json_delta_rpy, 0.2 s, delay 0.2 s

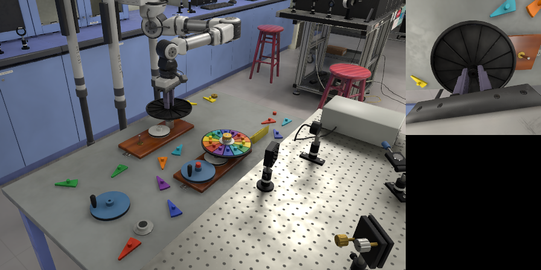R 488 -291 126, 0 0 -100, -3 -100 0, 21. Base. Camera 1123 -1282 693, -37 77 -52, 89 45 2

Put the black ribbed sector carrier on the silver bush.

{"arm": {"position": {"x": -0.1, "y": -0.1, "z": -7.7}, "grip": 0.17}}
